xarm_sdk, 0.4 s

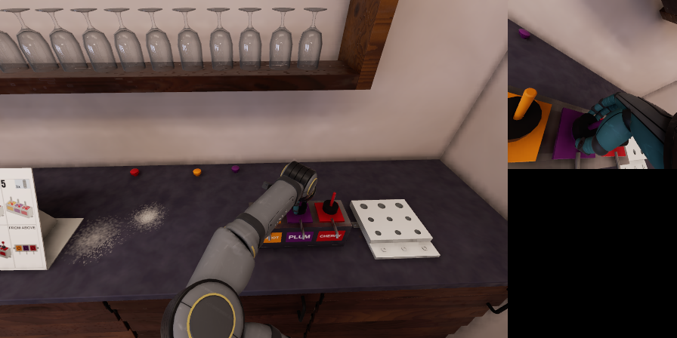R 493 3 142, 0 1 -100, 85 -53 -1, 38, tips 12 14 104, 18 65 105, 4 65 106. Base. Camera 25 156 662, 78 -3 -63, -4 -100 0
arm.set_servo_cartesian([492.6, 3.1, 142.5, -179.3, -0.6, 57.7])
arm.set_gripper_position(401)
arm.move_thumb(12.1, 14.3, 104.4)
arm.move_index(18.4, 65.0, 105.5)
arm.move_middle(3.6, 65.0, 105.6)
base.move(0.0, 0.0, 0.0)

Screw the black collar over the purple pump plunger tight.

arm.set_servo_cartesian([494.2, 1.5, 141.0, -179.9, 0.2, -3.6])
arm.set_gripper_position(245)
arm.move_thumb(14.8, 27.6, 102.4)
arm.move_index(17.7, 55.4, 104.1)
arm.move_middle(3.9, 59.3, 104.5)
base.move(-0.1, -0.1, 0.0)
